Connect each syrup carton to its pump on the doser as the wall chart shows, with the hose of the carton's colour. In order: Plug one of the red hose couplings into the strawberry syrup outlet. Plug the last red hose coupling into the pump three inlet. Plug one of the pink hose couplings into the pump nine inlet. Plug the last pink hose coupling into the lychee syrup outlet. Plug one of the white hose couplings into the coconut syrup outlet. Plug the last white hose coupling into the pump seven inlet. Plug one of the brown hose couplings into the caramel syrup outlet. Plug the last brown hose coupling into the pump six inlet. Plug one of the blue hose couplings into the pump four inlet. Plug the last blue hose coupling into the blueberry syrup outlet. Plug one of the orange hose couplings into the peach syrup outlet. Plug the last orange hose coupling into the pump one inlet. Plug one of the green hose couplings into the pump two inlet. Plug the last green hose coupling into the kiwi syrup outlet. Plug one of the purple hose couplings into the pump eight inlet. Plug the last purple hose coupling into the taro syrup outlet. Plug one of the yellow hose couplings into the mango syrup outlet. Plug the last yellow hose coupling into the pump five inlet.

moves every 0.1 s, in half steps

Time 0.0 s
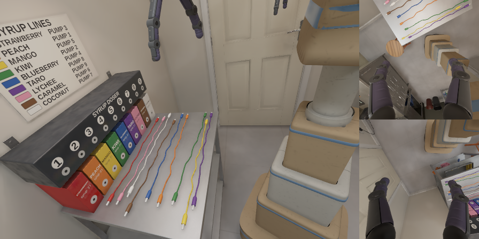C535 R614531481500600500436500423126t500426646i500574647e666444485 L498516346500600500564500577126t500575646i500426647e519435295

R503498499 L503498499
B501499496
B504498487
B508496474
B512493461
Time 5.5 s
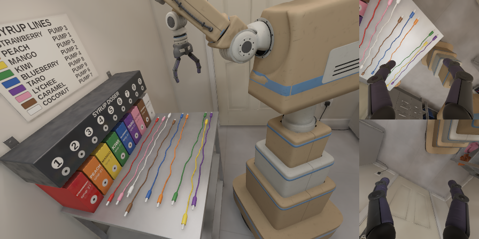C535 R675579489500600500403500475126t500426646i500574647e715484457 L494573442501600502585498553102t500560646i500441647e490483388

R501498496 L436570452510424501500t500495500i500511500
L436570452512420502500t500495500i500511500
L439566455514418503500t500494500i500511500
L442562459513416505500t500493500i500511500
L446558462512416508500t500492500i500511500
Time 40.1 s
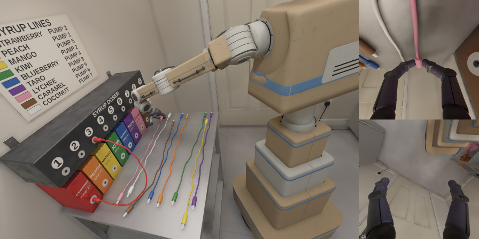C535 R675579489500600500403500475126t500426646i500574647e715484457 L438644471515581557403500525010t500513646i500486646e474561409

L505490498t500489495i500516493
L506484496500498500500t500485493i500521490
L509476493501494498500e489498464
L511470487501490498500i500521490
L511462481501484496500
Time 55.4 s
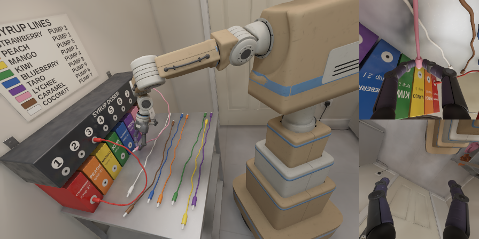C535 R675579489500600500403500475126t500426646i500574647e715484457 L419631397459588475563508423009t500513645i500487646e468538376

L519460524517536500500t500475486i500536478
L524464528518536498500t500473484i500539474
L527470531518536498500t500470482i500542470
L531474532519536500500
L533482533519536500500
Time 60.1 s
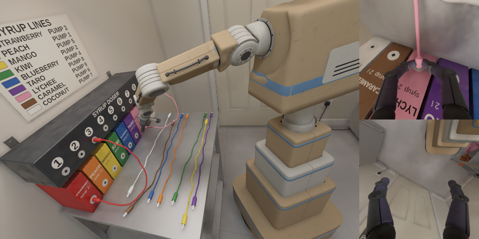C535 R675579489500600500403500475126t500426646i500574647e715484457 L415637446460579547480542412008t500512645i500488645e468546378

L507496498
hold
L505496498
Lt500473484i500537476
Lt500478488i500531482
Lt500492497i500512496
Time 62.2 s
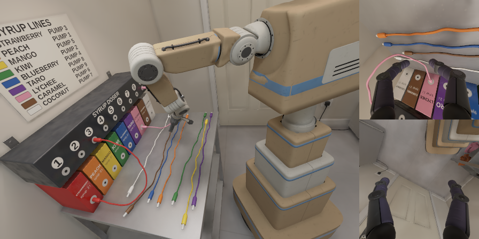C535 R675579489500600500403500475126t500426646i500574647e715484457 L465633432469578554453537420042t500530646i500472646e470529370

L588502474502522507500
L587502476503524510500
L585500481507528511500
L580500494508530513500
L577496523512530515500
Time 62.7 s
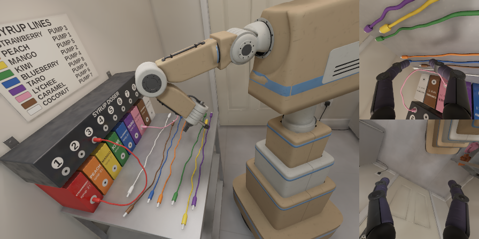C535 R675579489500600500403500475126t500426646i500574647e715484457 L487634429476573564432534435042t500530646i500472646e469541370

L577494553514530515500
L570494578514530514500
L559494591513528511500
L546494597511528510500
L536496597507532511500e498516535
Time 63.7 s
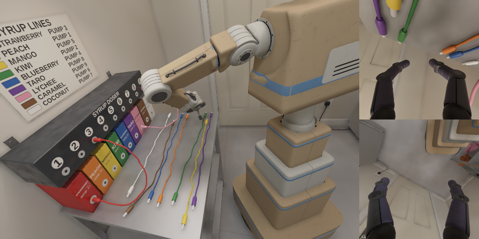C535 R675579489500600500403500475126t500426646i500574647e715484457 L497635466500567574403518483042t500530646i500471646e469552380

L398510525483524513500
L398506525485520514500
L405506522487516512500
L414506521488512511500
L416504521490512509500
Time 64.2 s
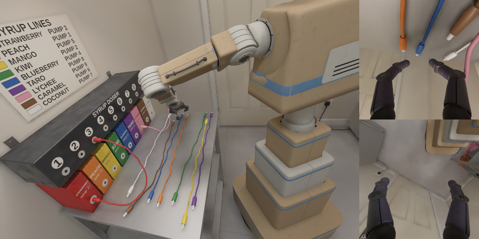C535 R675579489500600500403500475126t500426646i500574647e715484457 L469639473504577564400505500042t500530646i500471646e468549383

L418502522492510510500t500500501
L423504520493508508500
L437504516495506507500
L451502512496504505500
L468500508
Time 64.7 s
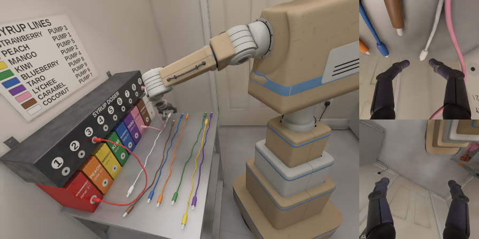C535 R675579489500600500403500475126t500426646i500574647e715484457 L451641477505580560400501507042t500530647i500471646e469553391

L482500504499500504500
L493500502
L498498499
hold
L501496498
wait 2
L502504501500502500500t500494499i500504500
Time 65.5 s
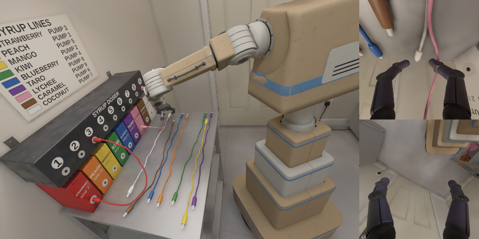C535 R675579489500600500403500475126t500426646i500574647e715484457 L449641478503580560400499507042t500530647i500471646e469554393

L502510501
L504514501500502500500t500494500i500504501
L503514499t500495500i500504500
L503510499t500496500i500505500
L503506499t500495500i500505500
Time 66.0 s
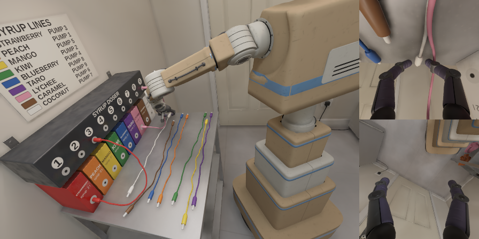C535 R675579489500600500403500475126t500426646i500574647e715484457 L449645478505580560400500508027t500521646i500477647e470557395

L503502499t500495500i500505500
L503502499t500496500i500505500
L503502499t500495500i500505500
L503502499t500496500i500505500
Lt500496500i500505500
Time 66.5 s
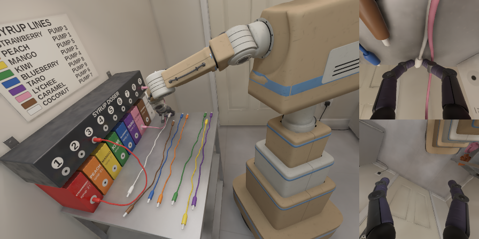C535 R675579489500600500403500475126t500426646i500574647e715484457 L449646478504580560400499508014t500514646i500483647e470558396

Lt500497499i500505499
L501500498t500491496i500514494
L501498498t500485493i500523490
L501494498t500483492i500525488
L501488496t500484493i500524489
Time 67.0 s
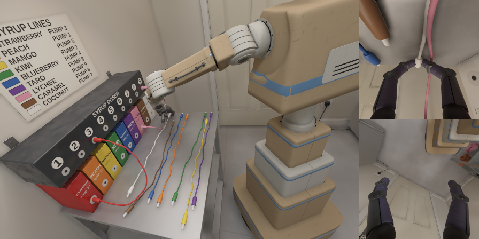C535 R675579489500600500403500475126t500426646i500574647e715484457 L449646478504580560400500508009t500512645i500486646e470558396

L503484499t500489495i500517493
L503482499t500493497i500511496
hold
hold
hold
hold
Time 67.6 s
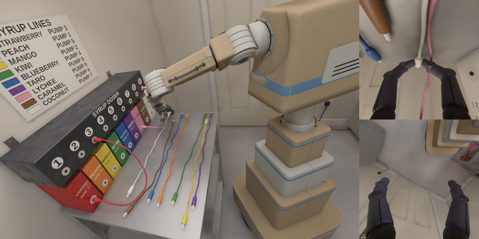C535 R675579489500600500403500475126t500426646i500574647e715484457 L449644478504580560400499508010t500512645i500485646e470556395

hold
L503484499500498500500t500489496i500517493
L503474497499494497500t500486494i500522490
L503472499500486494500
L503478499501480492500t500486493
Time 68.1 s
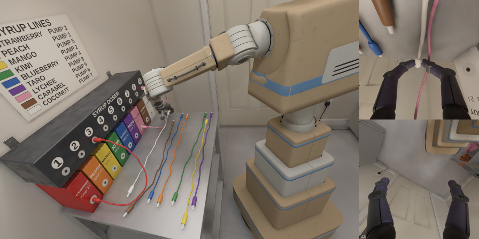C535 R675579489500600500403500475126t500426646i500574647e715484457 L450640478503580560400502503009t500512646i500486646e469554393

L498484499503472491500i500522490
L496490499504468489500
L498494499505466487500
L501494498505466487500
L501494498505466487500
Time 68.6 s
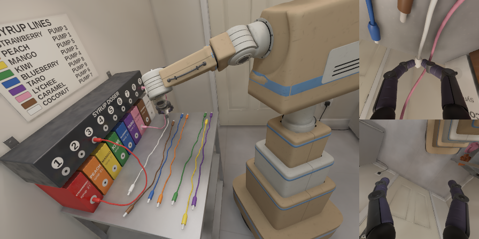C535 R675579489500600500403500475126t500426646i500574647e715484457 L448639478494578562404513475009t500511645i500486646e469553390

L501494498505466487500
L503496497505468487500
L504494495507466487500
L504492495507466486500
L503492497507466486500e499492497
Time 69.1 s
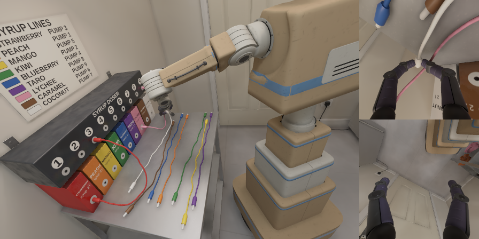C535 R675579489500600500403500475126t500426646i500574647e715484457 L448638478485576563419527448009t500511645i500486646e469553387

L503492497507466486500
L503492497507468487500
L503492497507468486500
L503494497507468486500
L501494498509468486500
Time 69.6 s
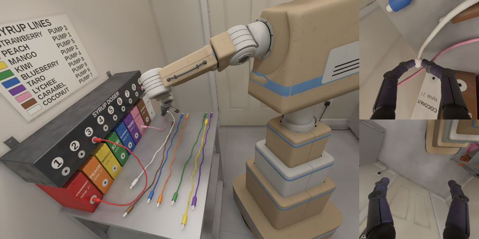C535 R675579489500600500403500475126t500426646i500574647e715484457 L448637477476575562443540429009t500511645i500486646e469553387

L498494499510468484500
L498494499512468485500
L499496497512468485500
L499496497514468486500
L498496499515468486500
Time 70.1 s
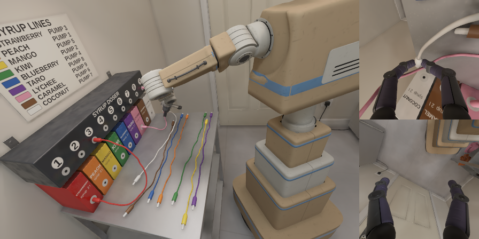C535 R675579489500600500403500475126t500426646i500574647e715484457 L447636477468572561472554421009t500511645i500486646e469554386

L503498499515470488500
L507496498516470491500
L515496495513474494500
L519496494510480495500
L515498495504486499500
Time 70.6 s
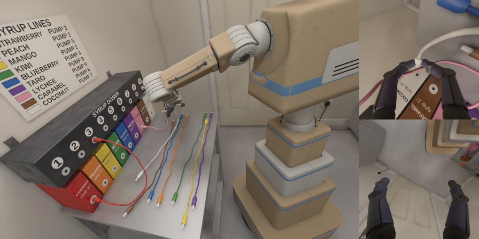C535 R675579489500600500403500475126t500426646i500574647e715484457 L449636477458568561496565424009t500511645i500486646e469556386

L503498497500494506500
L475500504492502510500
L452500511490506509500
L447498513493506508500t500484493i500525488
L452498511494506504500t500481491i500529485
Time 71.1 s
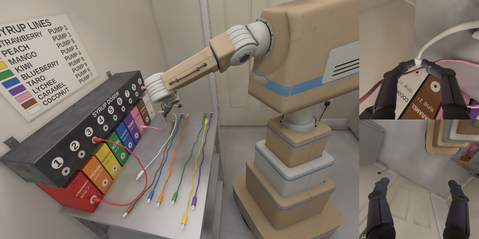C535 R675579489500600500403500475126t500426646i500574647e715484457 L441637478454568558492561421009t500511645i500486646e470558389

L466496507497502503500t500478488i500533481
L480496503t500476486i500537478
L491496501t500481490i500530484
L498496499t500486494i500522490
L501496498
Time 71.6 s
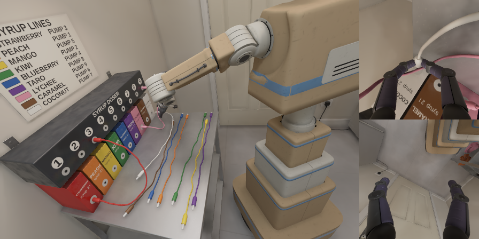C535 R675579489500600500403500475126t500426646i500574647e715484457 L436637480454568557490560421009t500511645i500486646e470558391

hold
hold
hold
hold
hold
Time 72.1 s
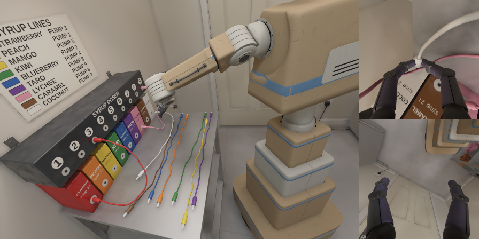C535 R675579489500600500403500475126t500426646i500574647e715484457 L435637480454568557490560421009t500511646i500486646e470558390

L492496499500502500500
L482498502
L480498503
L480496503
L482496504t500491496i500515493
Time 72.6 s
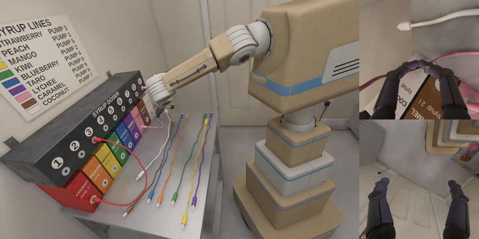C535 R675579489500600500403500475126t500426646i500574647e715484457 L430637480455568557490560421000t500505643i500494643e470559392

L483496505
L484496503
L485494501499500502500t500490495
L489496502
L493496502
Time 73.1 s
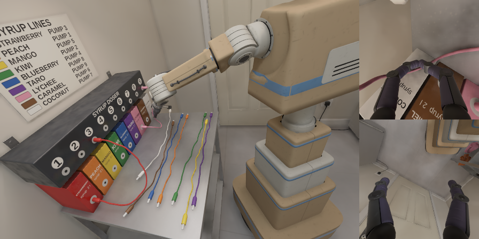C535 R675579489500600500403500475126t500426646i500574647e715484457 L426638482454568557489560420000t500505644i500494644e471560394

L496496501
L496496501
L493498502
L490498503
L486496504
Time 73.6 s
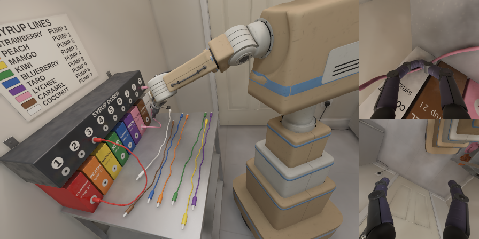C535 R675579489500600500403500475126t500426646i500574647e715484457 L424638482454568557489560420000t500505644i500494644e471561395

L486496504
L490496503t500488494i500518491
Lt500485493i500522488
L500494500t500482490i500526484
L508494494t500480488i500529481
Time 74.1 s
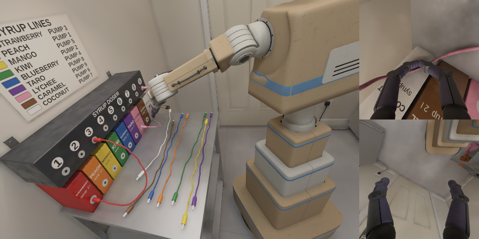C535 R675579489500600500403500475126t500426646i500574647e715484457 L423638483454568557489560420000t500505644i500495644e471561396

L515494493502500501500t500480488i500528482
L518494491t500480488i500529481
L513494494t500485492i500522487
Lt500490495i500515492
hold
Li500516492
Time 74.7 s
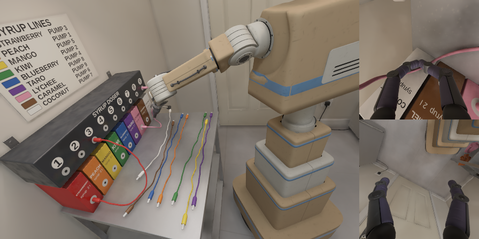C535 R675579489500600500403500475126t500426646i500574647e715484457 L426637482454568558489560421000t500505644i500494644e471560394

L505496498i500515493
L512492496t500498498i500507496
L522488493t500513501i500490501
L534484489497502501500t500523502i500479502
L546480484495506502500t500523502i500478503
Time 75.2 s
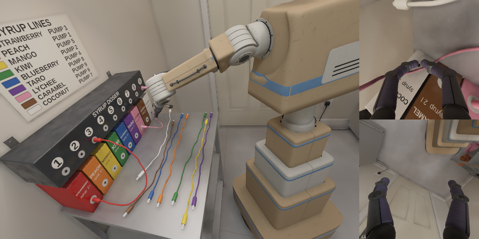C535 R675579489500600500403500475126t500426646i500574647e715484457 L430636481454568557488559420013t500517645i500487645e470559392

L557480482492514504500t500518501i500484502
L563480484488520504500t500511500i500491501
L562484488483526505500t500507500i500494500
L553486493483530507500i500495500
L545492499485532507500t500497500i500507499
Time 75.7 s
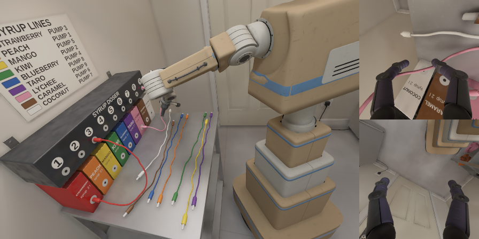C535 R675579489500600500403500475126t500426646i500574647e715484457 L445632478462573557471549418050t500536646i500469647e469553387

L539494503484532509500t500485497i500522494
L532496505484534509500t500474493i500536486
L527496507486534510500t500498500i500502500
L524496511488534511500t500509503i500482505
L521498512488532511500t500516505e500498519
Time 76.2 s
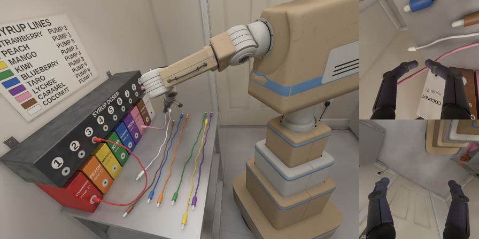C535 R675579489500600500403500475126t500426646i500574647e715484457 L453632480473577557443535426023t500525645i500485644e469553389

L516500514488532511500t500510503i500486503
L514498515490534511500t500506501
L512500515490532511500
L509500518492532512500t500500499
L506504519492534512500t500496499
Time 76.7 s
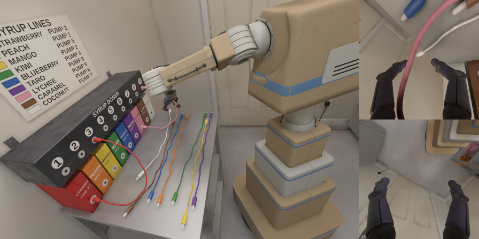C535 R675579489500600500403500475126t500426646i500574647e715484457 L456633484481581556422522441047t500535647i500471647e469553394

L502504520493534513500t500495499
L498504523493534513500
L494504523495532515500
L490506522495532515500
L486508521497532514500
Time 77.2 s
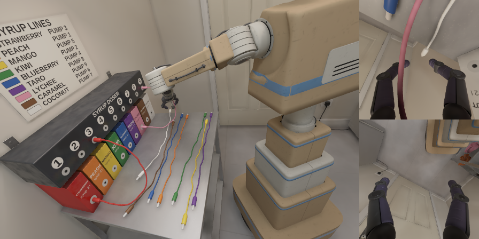C535 R675579489500600500403500475126t500426646i500574647e715484457 L455636490489582556405507470042t500530646i500471647e470555401

L485508518498528512500
L484506516499522510500
L483506511500514506500
L487504506501508504500
L495502502
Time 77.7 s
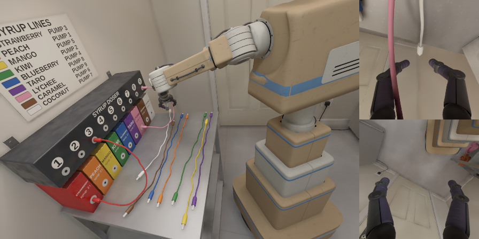C535 R675579489500600500403500475126t500426646i500574647e715484457 L451638494493582556401500488042t500530646i500471647e472557407

L498498499
hold
hold
L500516500494502500500t500495500i500505500
L497532501488502498500
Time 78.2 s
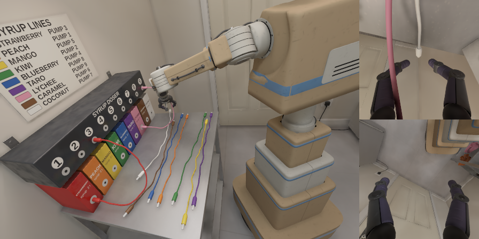C535 R675579489500600500403500475126t500426646i500574647e715484457 L450641495494584554401500489037t500527646i500473647e473558409

L499536502488502498500t500495500i500505500
L500528500492500499500t500495500i500505500
L503522499496500501500t500495500i500505500
L503514497t500495500i500505500
L501508496t500495500i500505500
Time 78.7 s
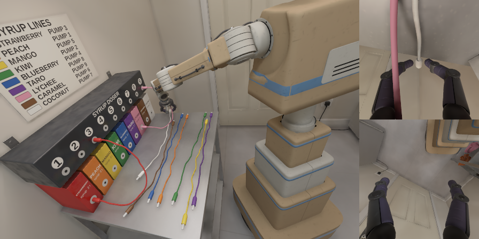C535 R675579489500600500403500475126t500426646i500574647e715484456 L450648495495587550400500490022t500519646i500480647e477561416

L501502498t500495500i500505500
L503500499t500495500i500505500
Lt500495500i500505500
Lt500495500i500505500
Lt500496499i500506498
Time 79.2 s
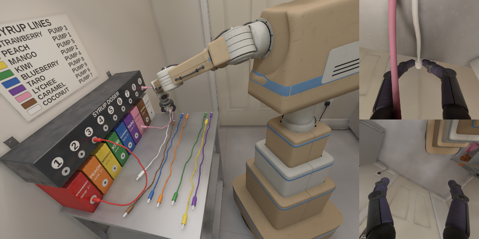C535 R675579489500600500403500475126t500426646i500574647e715484456 L450649495495587550401500490013t500514647i500485647e477562417

Lt500489495i500517493
Lt500483492i500525488
Lt500483492i500526488
L501494498
L501490498
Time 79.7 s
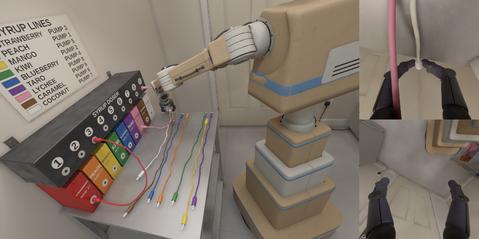C535 R675579489500600500403500475126t500426646i500574647e715484456 L449649495495587550401500490009t500512646i500486647e477562417

L503488499
L503486499
L503484497
L503482497
L501486496
